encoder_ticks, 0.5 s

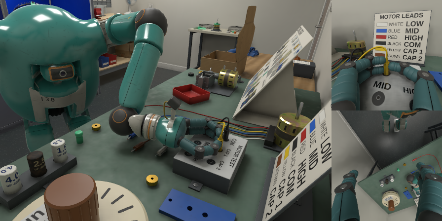R joints 160 63 -71 95 136 -115 -8, 355 -110 333, 0 0 -100, 0 100 0, 126, tips 0 -75 146, 12 74 147, -12 74 147. L joints 133 32 -132 77 -141 90 41, 750 227 62, 76 65 -2, 65 -76 -5, 5, tips 0 12 128, 12 -10 130, -12 -12 130. Torso joints 344. Base. Camera 1033 -115 338, -75 50 -44, 53 84 5
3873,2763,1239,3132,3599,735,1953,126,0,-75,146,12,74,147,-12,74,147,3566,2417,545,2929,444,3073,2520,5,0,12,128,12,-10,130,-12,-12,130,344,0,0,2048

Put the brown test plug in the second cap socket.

3873,2763,1239,3132,3599,735,1953,126,0,-75,146,12,74,147,-12,74,147,3566,2418,545,2930,444,3074,2520,19,0,19,129,12,-18,131,-12,-18,130,344,0,0,2048
